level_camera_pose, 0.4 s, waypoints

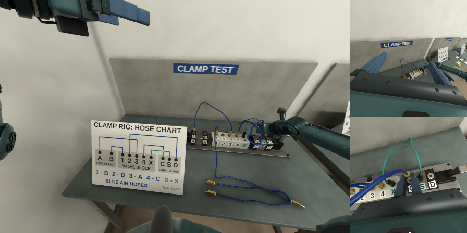R 473 443 481, 9 73 67, 99 -2 -12, 13. L -103 -24 317, 66 18 73, 74 3 -67, 110. Base. Camera 577, 0 58 81, 100 0 0
R618611370509573567599498488013 L474494329566518573574503433110 B500500500

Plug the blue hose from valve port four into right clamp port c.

R618613370510573567599498488000
